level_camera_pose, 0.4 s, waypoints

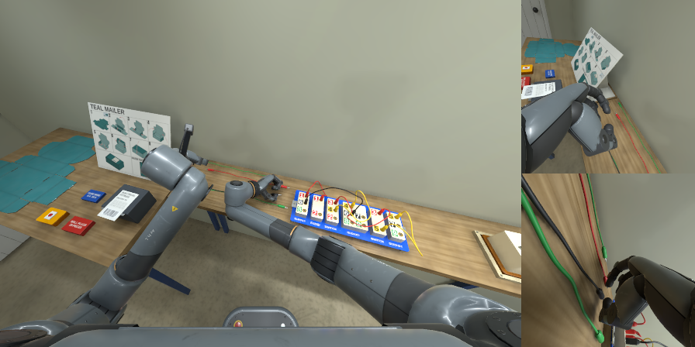R 77 604 435, 73 68 -8, 29 -20 93, 10, tips 17 28 107, 26 65 109, 6 44 75, -13 40 66. L -201 392 416, 41 70 59, 89 -16 -43, 9, tips 17 -28 107, 26 -65 109, 6 -43 75, -13 -41 67. Base. Head 0 48. Camera 621, 0 74 67, 100 0 0
R519651359573568492529480593010t500500500i500500500m500500500r500500500 L450598354541570559589484457009t500500500i500500500m500500500r500500500 B500500500 E500500

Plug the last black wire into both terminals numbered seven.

R519655359t500501500i500499500m500500499
